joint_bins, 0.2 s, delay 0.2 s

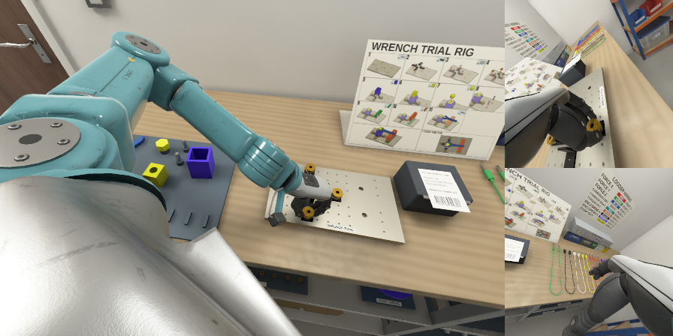R joints 145 50 -124 100 94 -64 46, 537 -279 345, 1 1 -100, 100 0 1, 96, tips 15 -12 123, 21 106 124, 4 106 125. L joints 83 63 -110 137 24 -54 70, 381 182 41, 5 -1 -100, -90 44 -5, 19, tips 16 -29 124, 23 -64 125, 5 -62 125. Torso joints 346. Base. Head 50 50. Camera 105 59 518, 42 49 -76, 76 -65 0

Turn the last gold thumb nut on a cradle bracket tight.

128 128 128 128 128 128 128 255 128 128 128 128 128 128 128 128 128 157 122 99 111 201 162 36 11 127 130 128 128 127 129 128 127 128 128 128 128 128 128 128
